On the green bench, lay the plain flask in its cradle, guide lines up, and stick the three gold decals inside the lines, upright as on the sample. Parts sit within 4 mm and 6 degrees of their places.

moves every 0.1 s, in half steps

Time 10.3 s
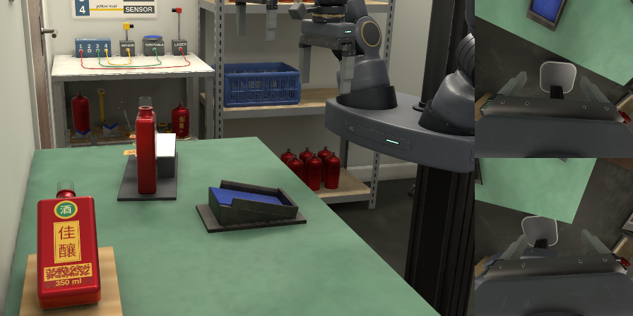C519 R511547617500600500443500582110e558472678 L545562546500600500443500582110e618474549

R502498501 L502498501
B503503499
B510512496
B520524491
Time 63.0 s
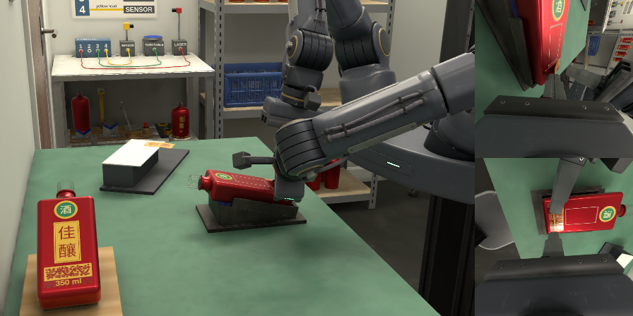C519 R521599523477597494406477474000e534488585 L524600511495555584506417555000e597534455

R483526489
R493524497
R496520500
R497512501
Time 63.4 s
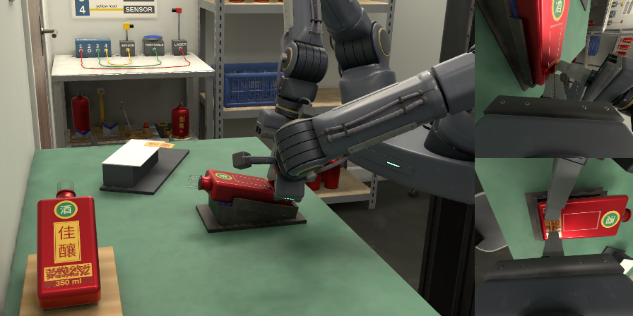C519 R519604522477597494406476474000e533491581 L524600511495555584506417555000e597534455

R499506502 L501498503500500500510
R499506502 L502498501500500500508
hold
L502498501
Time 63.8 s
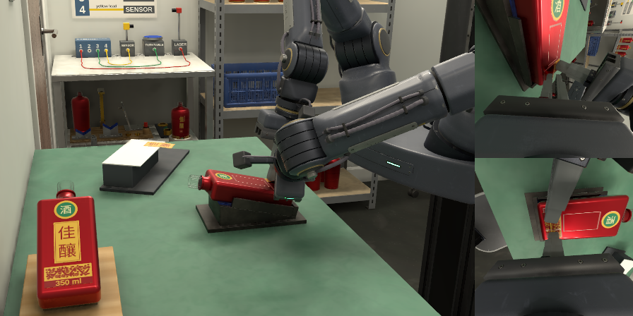C519 R519604522477597494407476474000e532491581 L524600511495555584506417555006e597534455

hold
hold
hold
L501498498
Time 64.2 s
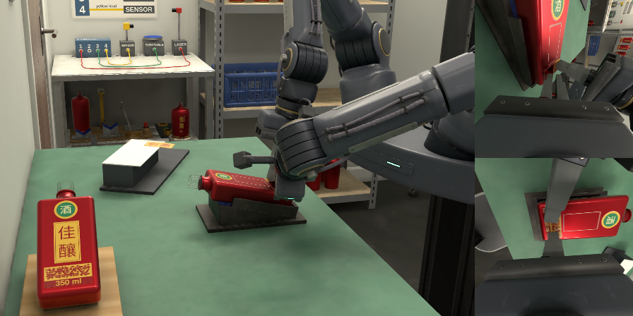C519 R519604522477597494407476474000e532491581 L524600511495555584506417555006e597534455

L501498496
L503500493
L504500489
L506498485
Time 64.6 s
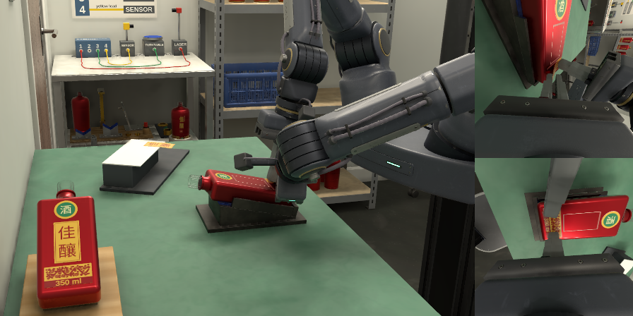C519 R519604522477597494407476474000e532491581 L524600509495555584506417555006e597534455

L506496483
L508494479
L509492476
L510490480
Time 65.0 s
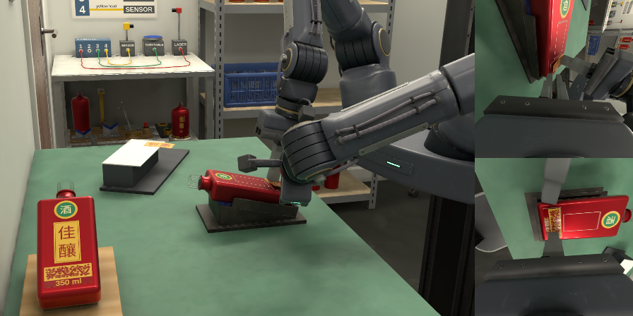C519 R519604522477597494407476474000e532491581 L526599504495555584506417555006e599533454

L507492488
hold
L500498500
hold
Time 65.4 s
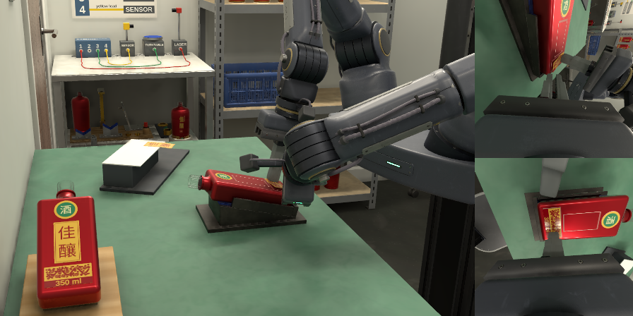C519 R519604522477597494407476474000e532491581 L526598503495555584506417555006e600533454

hold
R501496503
R504488501
R509484488
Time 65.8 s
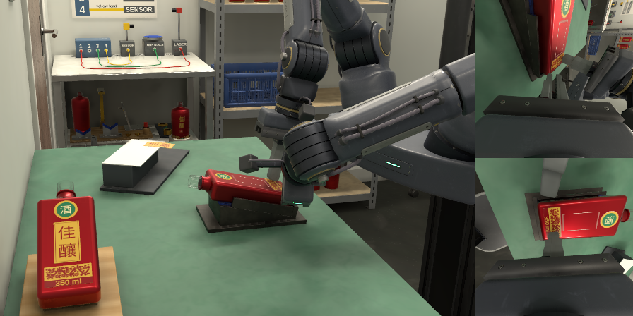C519 R520603521477597494406476474000e533491581 L526598502495555584506417555006e600533454

R512486475
R510498474
R505510482 L502498501
R499514491
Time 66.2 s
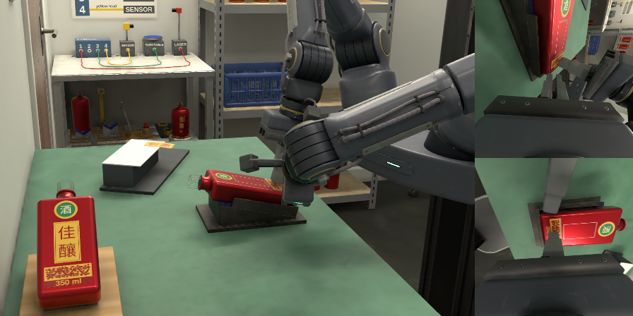C519 R521603516477597494406476474000e533492578 L526598502495555584506417555006e600533454

R498514499
R499510502
R499506504
R500496504
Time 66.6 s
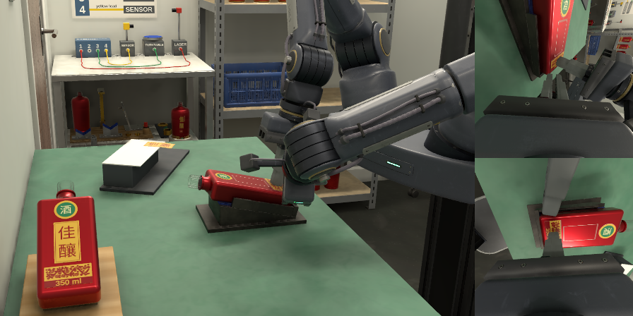C519 R521604516477597494407476474000e533493577 L527598502495555584506417555006e600533454

R504488501
R509484488
R514486475
R509498476
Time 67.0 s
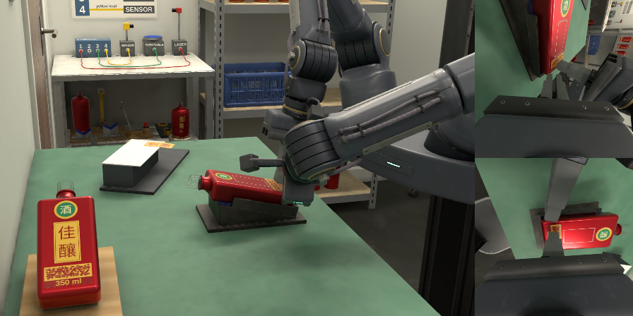C519 R522602513477597494406476474000e534493576 L526598502495555584506417555006e600533454

R504510484
R498516493
R498514499 L501498503
R497508501 L501488496500498500500
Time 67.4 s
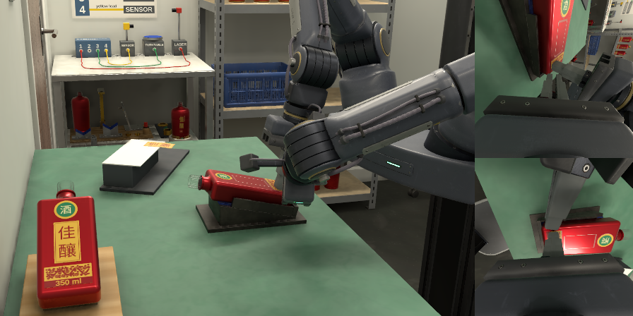C519 R522604511477597494406476474000e534495574 L527598502495555584506417555006e600533454

R499504502 L498478489501498498523
R501496503 L483462476501494498500
R502484505 L466450472503488499500
R505460515 L442440473503482497500
